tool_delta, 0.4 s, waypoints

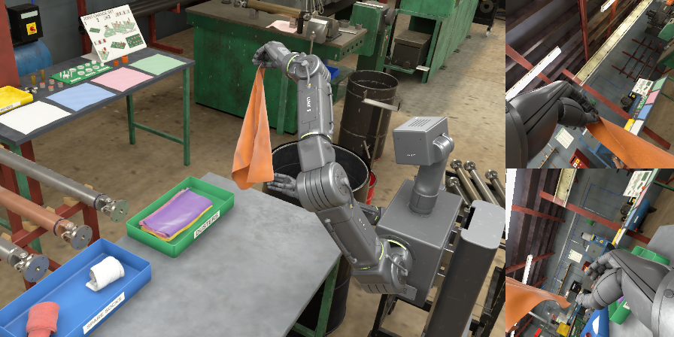R 135 936 1426, -76 -37 -53, -58 0 82, 34, tips 12 16 104, 18 63 105, 3 63 105, -11 63 102, -23 65 92. L 56 478 1302, -58 62 53, 23 74 -63, 0, tips 13 -35 105, 18 -45 106, 4 -40 106, -11 -38 102, -23 -40 91. Base. Camera 2010, 3 53 85, 100 -6 0

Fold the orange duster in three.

R500500503500501500503t501497500i500502500m500502500r500503500l500503500 L500499499499498498500t502480492i499511495m500507496
